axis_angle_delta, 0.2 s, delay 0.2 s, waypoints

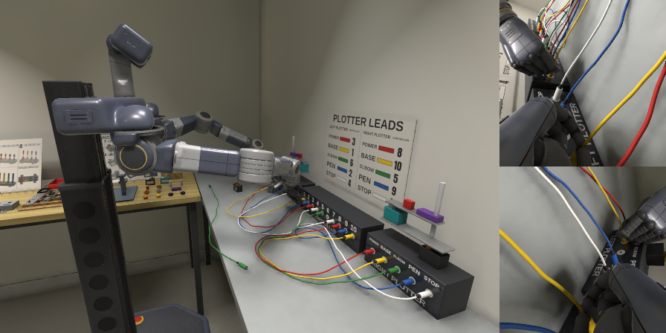R 661 -3 40, 55 -10 -83, -1 99 -13, 0, tips 19 38 104, 19 52 106, 6 44 63, -10 41 57, -22 41 51. L 661 210 40, 50 1 -86, 2 100 2, 0, tips 19 -38 104, 19 -52 107, 7 -45 63, -10 -42 56, -22 -41 51. Base. Camera 155 -912 486, 29 92 -27, 95 -30 -1

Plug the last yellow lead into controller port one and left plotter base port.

right position: 0.1 0.0 0.0; rotation: 0.08 -0.65 -0.75 0.8; gripper: 0.0; thumb: -0.1 -0.4 0.2; index: -0.1 0.7 0.1; middle: 0.0 -0.1 0.6; ring: 0.0 0.0 0.5; little: 0.0 -0.1 0.5
left position: 0.2 0.0 0.0; rotation: 0.20 -0.68 0.71 1.6; thumb: -0.1 0.3 0.1; index: -0.1 -0.6 -0.1; middle: -0.1 0.2 0.7; ring: 0.0 0.1 0.5; little: 0.1 0.2 0.5
base: 0.1 0.0 0.0
